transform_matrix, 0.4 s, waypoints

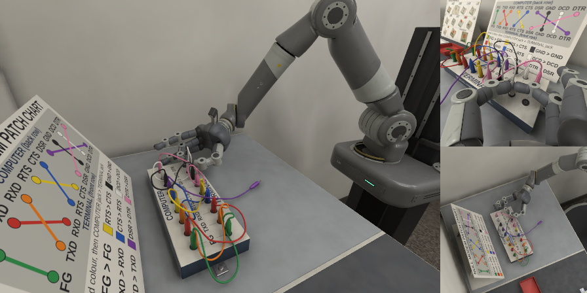R 695 -47 888, 74 64 -21, 66 -75 3, 3, tips 0 -15 158, 30 95 176, 0 11 160, -30 95 176. Base. Camera 766 480 1213, -26 -85 -46, -96 29 1
matrix: 0.142 0.660 0.738 0.695 0.163 -0.751 0.640 -0.047 0.976 0.029 -0.214 0.888; gripper: 0.003; thumb: 0.000 -0.015 0.158; index: 0.030 0.095 0.176; middle: 0.000 0.011 0.160; ring: -0.030 0.095 0.176
base: 0.000 0.000 0.000

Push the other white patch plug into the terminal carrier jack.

matrix: 0.148 0.661 0.736 0.695 0.166 -0.750 0.640 -0.048 0.975 0.027 -0.220 0.872; gripper: 0.000; thumb: 0.000 0.007 0.141; middle: 0.000 -0.023 0.133
